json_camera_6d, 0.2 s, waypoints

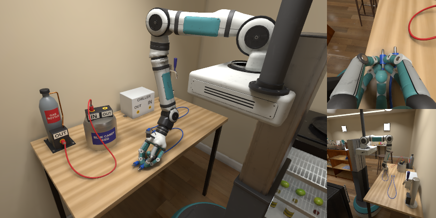R -79 248 813, -44 87 -21, -17 15 97, 22, tips 0 -20 147, 20 -7 147, 10 13 146, 13 -17 93, -9 0 145. Base. Camera 606, 5 -89 -45
{"arm": {"position": [-0.079, 0.248, 0.813], "rotation": [-0.881, -0.464, -0.087, -0.173, 0.147, 0.974], "gripper": 0.022, "thumb": [0.000, -0.020, 0.147], "index": [0.020, -0.007, 0.147], "middle": [0.010, 0.013, 0.146], "ring": [0.013, -0.017, 0.093], "little": [-0.009, 0.000, 0.145]}, "base": [0.000, 0.000, 0.000]}

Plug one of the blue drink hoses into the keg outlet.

{"arm": {"position": [-0.080, 0.251, 0.814], "rotation": [-0.883, -0.462, -0.085, -0.171, 0.146, 0.974], "gripper": 0.026, "thumb": [0.000, -0.021, 0.147], "index": [0.019, -0.007, 0.147], "middle": [0.009, 0.021, 0.148], "ring": [0.012, -0.017, 0.094], "little": [-0.011, 0.002, 0.147]}, "base": [0.000, 0.000, 0.000]}
